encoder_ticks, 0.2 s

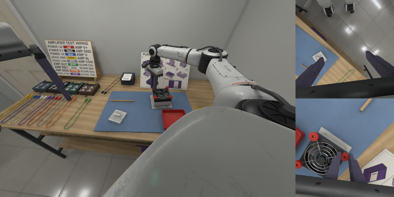R joints 87 63 -92 64 91 -85 106, 506 -523 108, 0 0 -100, 96 -27 0, 23. L joints 126 11 -99 77 125 -96 65, 441 15 363, 0 0 -100, 0 100 0, 128. Torso joints 394. Base. Head -47 43. Camera 127 -60 549, 50 -53 -68, -73 -69 0
3043,2767,997,2777,3085,1076,3257,23,3482,2168,919,2921,3469,953,2791,128,394,0,0,2048,1519,2536

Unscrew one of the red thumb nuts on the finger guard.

3032,2766,1015,2777,3076,1070,2951,0,3482,2168,919,2921,3469,953,2792,128,394,0,0,2048,1519,2536
